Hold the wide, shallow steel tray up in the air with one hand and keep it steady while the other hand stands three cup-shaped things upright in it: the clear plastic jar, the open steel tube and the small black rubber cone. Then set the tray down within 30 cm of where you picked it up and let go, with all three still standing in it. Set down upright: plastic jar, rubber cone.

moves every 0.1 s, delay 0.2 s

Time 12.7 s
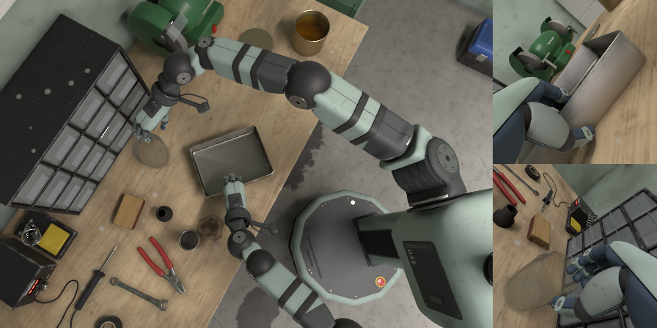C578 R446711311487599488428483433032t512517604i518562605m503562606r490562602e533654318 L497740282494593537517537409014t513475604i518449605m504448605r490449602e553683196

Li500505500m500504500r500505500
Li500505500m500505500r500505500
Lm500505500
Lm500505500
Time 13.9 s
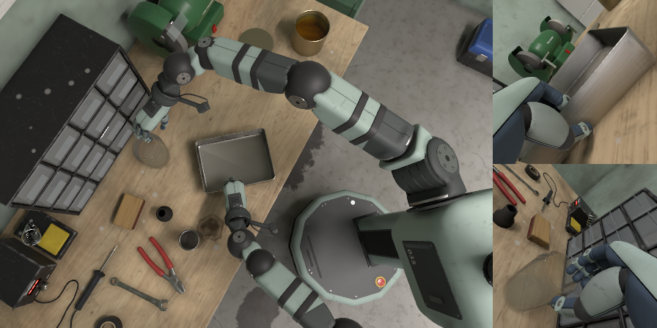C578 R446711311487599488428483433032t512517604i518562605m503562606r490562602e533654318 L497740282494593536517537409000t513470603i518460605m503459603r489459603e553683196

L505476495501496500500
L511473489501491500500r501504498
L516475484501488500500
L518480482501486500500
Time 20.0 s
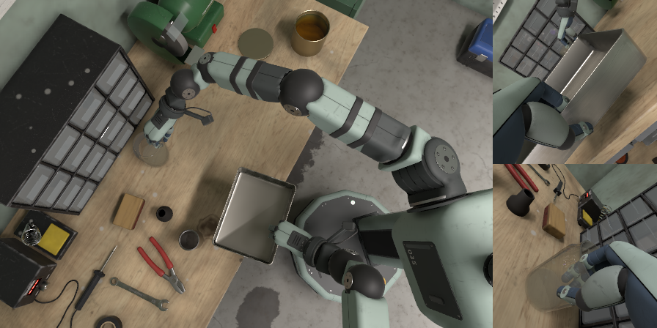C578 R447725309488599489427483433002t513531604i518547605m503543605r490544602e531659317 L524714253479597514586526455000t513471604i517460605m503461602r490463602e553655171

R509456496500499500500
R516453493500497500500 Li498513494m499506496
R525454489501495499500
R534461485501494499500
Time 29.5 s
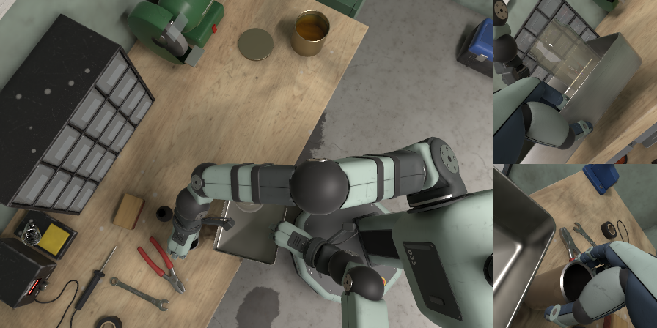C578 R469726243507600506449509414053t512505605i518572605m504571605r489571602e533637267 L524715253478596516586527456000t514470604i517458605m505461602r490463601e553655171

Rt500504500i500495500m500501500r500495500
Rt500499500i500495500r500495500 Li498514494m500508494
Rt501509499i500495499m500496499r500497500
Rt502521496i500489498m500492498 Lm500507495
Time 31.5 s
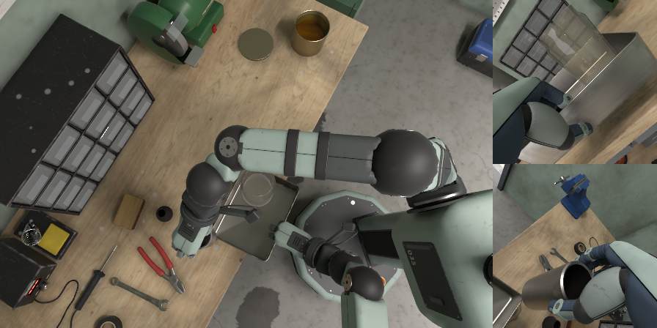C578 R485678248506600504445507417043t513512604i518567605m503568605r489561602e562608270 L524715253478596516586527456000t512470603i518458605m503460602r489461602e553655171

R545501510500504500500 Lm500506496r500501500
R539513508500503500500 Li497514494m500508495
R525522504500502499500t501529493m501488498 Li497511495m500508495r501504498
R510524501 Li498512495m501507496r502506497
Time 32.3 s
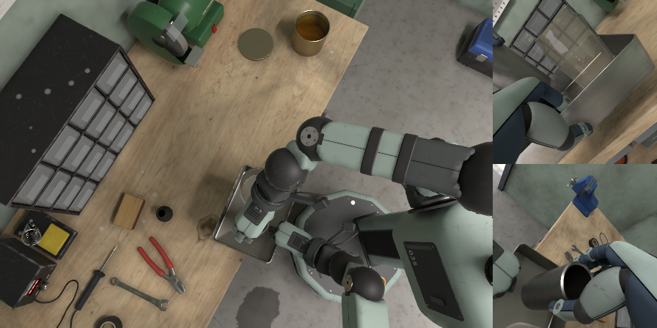C578 R509684253507600503439506421043t512512605i518566605m504568606r489561602e577603264 L524715253478596516586527456000t512471603i516460605m502461602r489462602e553655171

Li496510495m500507495
Li497510495m500508495r502505497
R501504499 Li500514494m500507496
R500513500501500500500 L501499499502500500500i501517492m501506496r500502499
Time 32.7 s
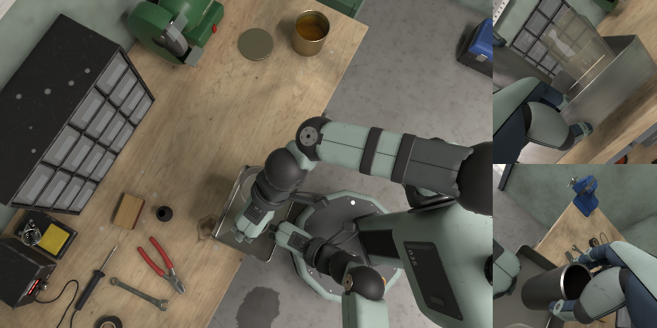C578 R509684254507600503439506421043t512512605i518566605m504568606r489561602e577603264 L524714253478596516586527456000t512470603i515459605m504460602r490462602e553655171

R501520500 L501498499503500499500i501518491m500507495r499499500
R501523500 L502498499504500498500i500515492m499510493r499500500
R502521499 L502498499505500498500i498512494m499509494r501503499
R502515499t503530492 L502499499504500499500i499511495m500506496r502506497
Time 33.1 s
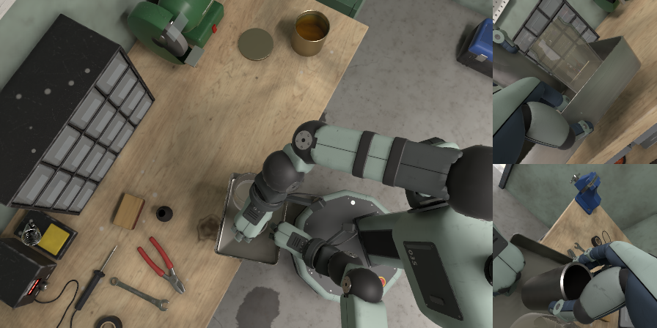C578 R508691254507600503439507421043t512512605i518566605m504568606r489561602e572605263 L524715253480596518586526457000t514470604i518460605m505461602r490462602e553656169

R502511499 L502498499m501505497
R502509500 L502498499501500500500
R502506500 Lt501475488i500517492m500506496r500502499
Li501518491m499508494
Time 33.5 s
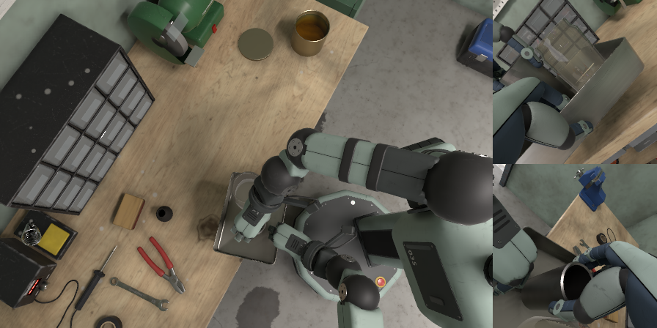C578 R508697254507600503439507421043t512512605i518566605m504568606r489561602e569606263 L524715253482596522587526458000t514470603i515458605m504461602r490465601e553658167

Lt499475488i500517492m499503499r500499501
Li498514493r500501500
Li498512495r501503498
R502500499t502516498i499490499m500494499
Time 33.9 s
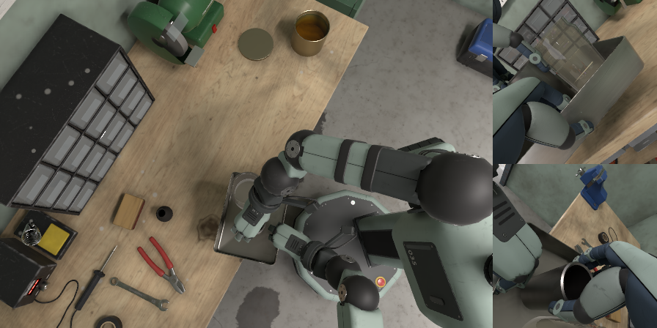C578 R508699254507600503439507421043t512512605i518566605m504568606r489561602e568607262 L524715253483596522587525458000t515470604i518459605m504461602r490464601e553658166

Rt499500500i500499500m500499500 Li497511495r502505497
R502500499t500499500i500501500m500501500r500501500
R502500500
Rt500501500i500501500m500501500r500502500
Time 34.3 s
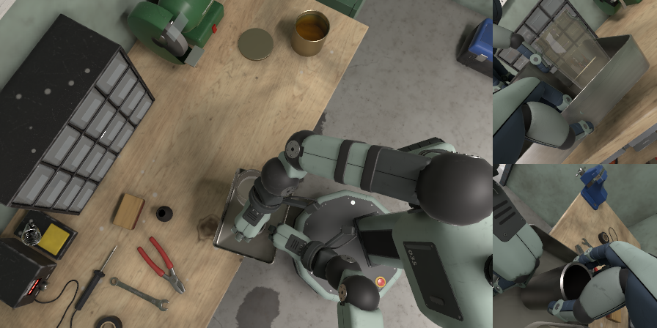C578 R508700254507600503439507421045t512510605i518567606m504568606r489561602e568607262 L524715253483596522587525458000t514471604i520459605m504461603r490463601e553658166

R501499499t500500499i500501500m500501500r500502500
R501498499t500496500i500505500m500505500r500506500 L502497500500500503500
R502497499t500491500i500508500m500508500r500512500
Rt500493500i500506500r500512500 L502497500500500504500
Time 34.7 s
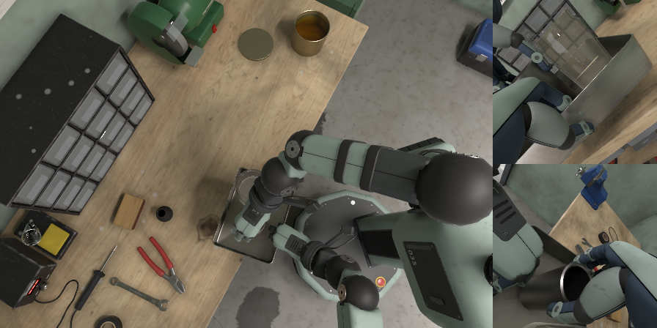C578 R508700254507600503439507421047t512509605i518568606m504570606r489562602e568607262 L524715253483596522587525458000t514471604i521459605m504461603r491464601e553658166

R502497500t501497500i500502500m500502500 Le500503498
R502492500t501501500m500499500 L502497499501501504500
R502481499 L502497499
R498470499500500501500 Lt499473487r501505496
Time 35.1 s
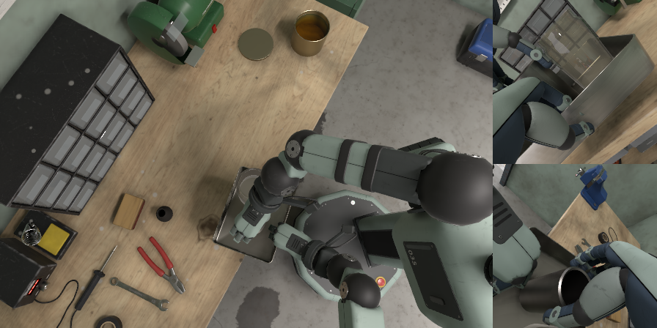C578 R508699254507600503439507421061t512502604i518575606m504577606r489575602e569607263 L524715253480596521586527457000t514471604i521459605m504461603r491463601e553658167

R492461501e509494506
R480467504499499501500e494498512
R465484506498498502500e474506519 Lr499503497
R454501508497498502500e459513522
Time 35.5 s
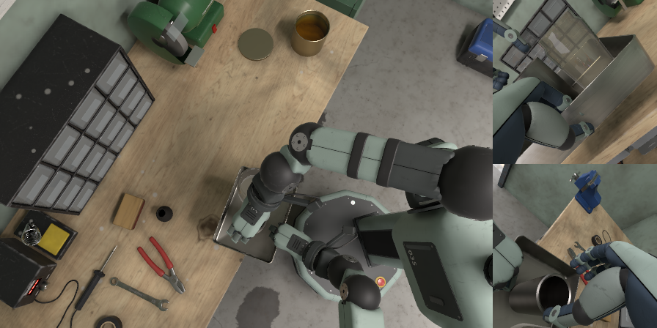C578 R506688254506600503439507421060t513503605i518575606m504576606r489576602e573604264 L524715253479595522586529457000t514472604i521459605m504461603r492463601e553658167

R451512508497499503500
R452516508497499503500
R453516508497498503500
R454515508497498503500
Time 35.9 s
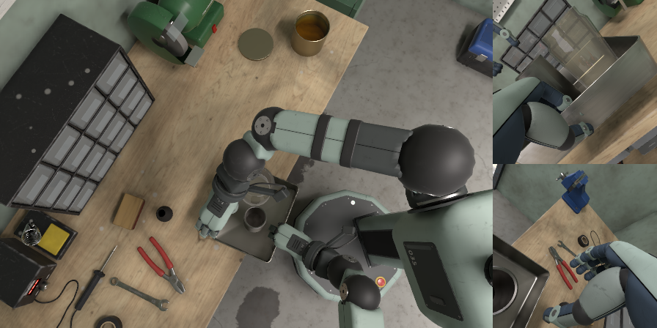C578 R486687257503600499441501419060t513503605i518575606m504576606r489576602e555611275 L524715253479595522586529457000t513472604i521459605m504461603r491461601e553658167

R455517507498499503500 Lm500504497r500506496
R456520507498499503500
R457525506498498503500
R463532506498498503500
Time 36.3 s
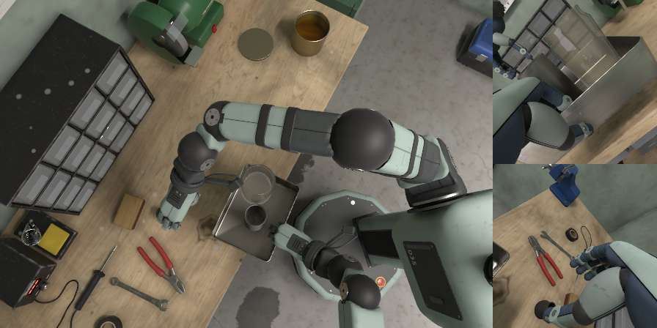C578 R465695260500600495443496418060t513503605i518575606m504576606r489576602e538626284 L524715253479595522586529457000t512472604i520459605m505461603r491462600e553658167

R470538505498499503500
R479542503 Lt502473488i496511495r501506496
R487544501499500502500
R494541500
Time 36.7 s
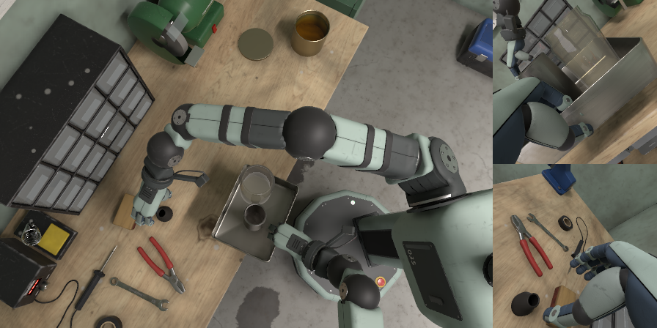C578 R451708262498600492445493417060t513503605i518575606m504576606r489576602e529642290 L524715253479595522586529457000t512472604i520460605m505461602r490462600e553658167

R499534499
R502523499
R503510499
hold
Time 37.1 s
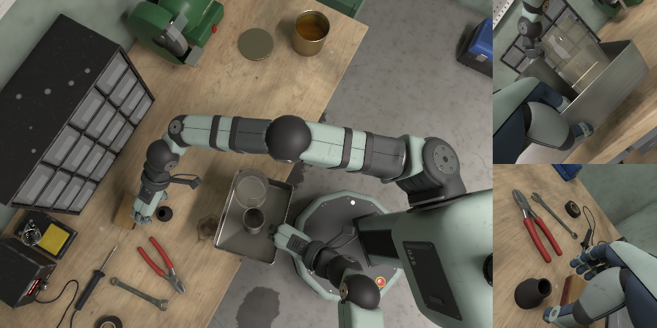C578 R446726263497600491445491417060t513503605i518575606m504576606r489576602e524657292 L524715253479595522586529457000t512472604i515459605m505461602r490464599e553658167

hold
hold
hold
R503498499
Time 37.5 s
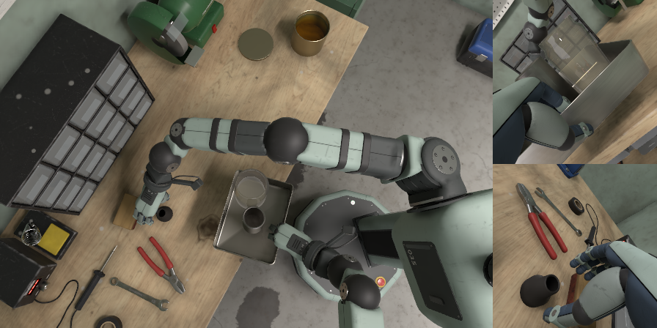C578 R447729263496600491445491417060t513503605i518575606m504576606r489576602e523659292 L524715253479595522586529457000t512472604i515459605m505461602r490464599e553658167

R504498498
hold
hold
hold
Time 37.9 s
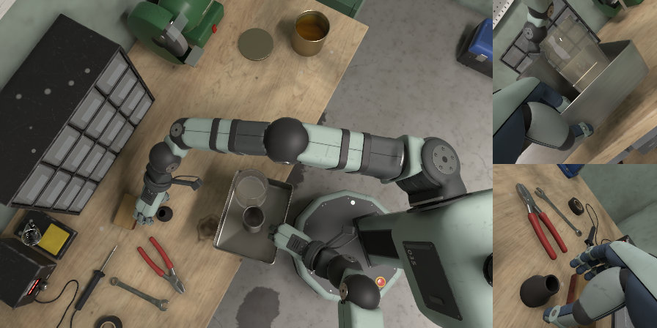C578 R447728263496600491445491417060t513503605i518575606m504576606r489576602e523658292 L524715253479595522586529457000t512472604i515459605m505461602r490464599e553658167

R504506496502500500500t500502500m499499500r500498500 L503499497502499502500t501473487m499504497r501503498
R505513493503500500500t500505500i500496500m499495500r500495500 L504501495504500502500
R505516494 L504504492506500503500m500505496
R503515496t500505500m500495500r500496500 L504504490507500503500m502506496r500502498
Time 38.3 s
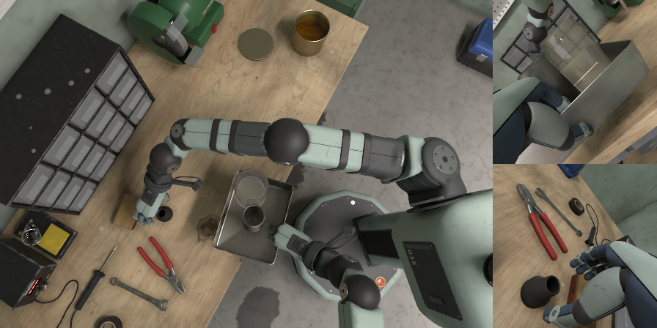C578 R447729262496600492445491417059t513503605i518575606m504575606r489575602e523658291 L524715253479595522586529458000t512472604i515459605m504461602r491464599e553658166

R503514499t500502500i499500500m500499499 L504504491506500503500
R503512500501500501500t500511499i499495499m500497499 L504501494505500503500
R502506500t500501500i500498500m500499500 L504499497504500502500
Rt500506500i500497500m500497500
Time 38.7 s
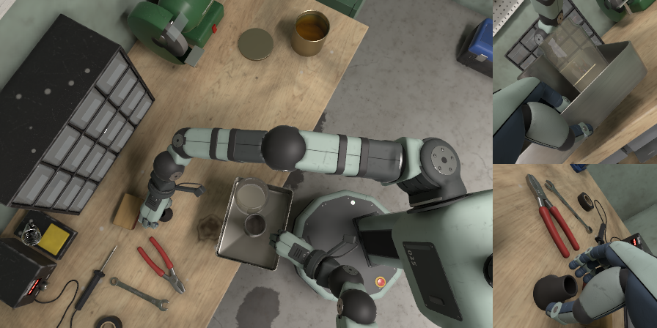C578 R448737261497600494445493417049t513509605i518571606m503570606r489570602e523662289 L525718249477593530585534460000t512472604i515459605m503462601r491464598e554664159

Rt500496500i500501500m500501500
Rm500501500 Lm502506496r500501500
hold
L502497499500500502500
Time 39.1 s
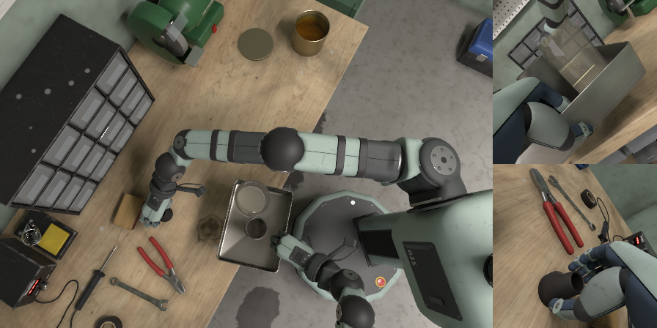C578 R448739261496600495445493416042t513514604i517568605m503568605r489570602e522663289 L525718249476592532585536461000t512472604i515459605m503462601r490464598e555666156

Rt500504500i500496500m500496500r500496500
Rt500505500i500495500m500495500r500495500
Rt500505500i500495500m500495500r500495500
Rt500504500i500495500m500495500r500495500
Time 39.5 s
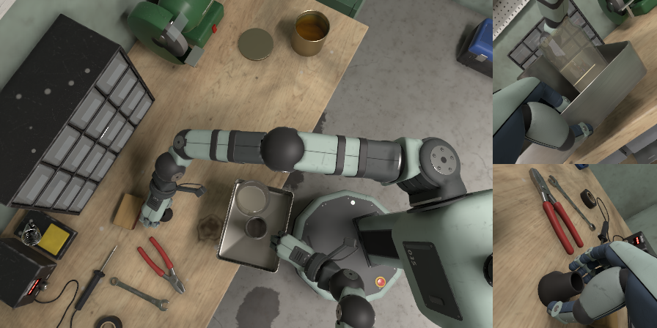C578 R448739261496600495445493416043t513512604i517567605m503567605r489568602e522663289 L525718249476592532585536461000t512472604i515459605m503462601r490464598e555665156

Rt500504500i500495500m500495500r500495500 Lt500473488i501512495
Ri500495500m500495500r500495500
Rt500504500i500495500m500495500r500494500
Ri500495500m500495500r500495500
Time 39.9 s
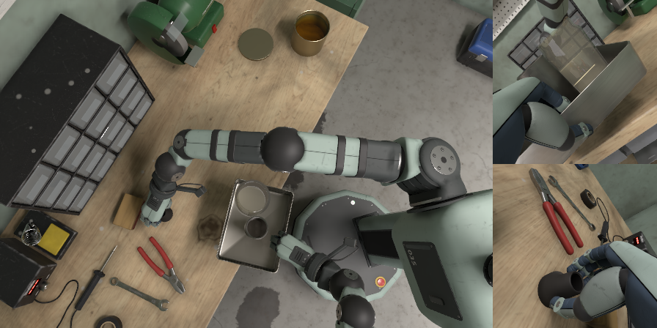C578 R448739261496600495445493416033t513516604i517562605m503562605r489562602e522663289 L525718249476592532585536461000t512472604i516459605m503462601r490464599e555665156

Rt499504500i500495500m500495500r500494500 Lt500472487i499510495m502507495
Rt499504500i500497500m500495500r500494500
Rt500499500i500501500m500495500r500494500
Rt500503499i500497499m500499499
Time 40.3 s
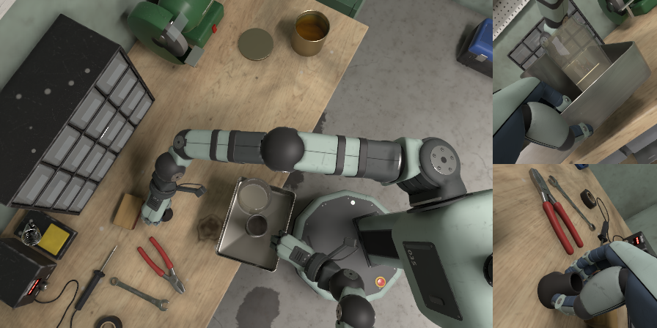C578 R448739261496600495445493416024t513519605i517556606m503555605r489555602e522663289 L525718249476592532585536461000t512472604i518459605m503462601r490464599e555665156

Rt501509498i500494499m500499499
Rt501512498i500493499m500499499
R503492499t501511498m500498499
R503480499t501511498i500493498m501496499r500498500
